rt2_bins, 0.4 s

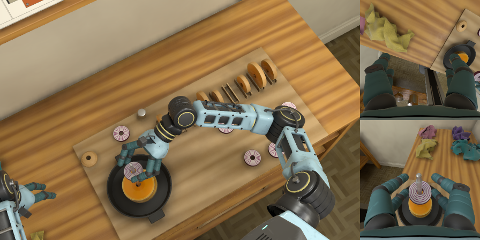R 484 -52 219, 16 83 -53, 98 -19 0, 43, tips 19 -30 131, 19 30 131, -19 32 131, -19 -32 131. L 596 203 293, 0 0 -100, 0 -100 0, 112, tips 19 66 131, 19 -66 131, -19 -66 131, -19 66 131. Base. Camera 145 127 1408, 25 -29 -92, -78 -62 -2

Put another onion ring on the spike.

0 128 128 66 128 128 128 155 128 128 128 128 128 128 128 127 128 128 129 128 128 128 128 128 128 128 0 128 128 128 128 128 128 128 128 128 128 128 128 128 128 128
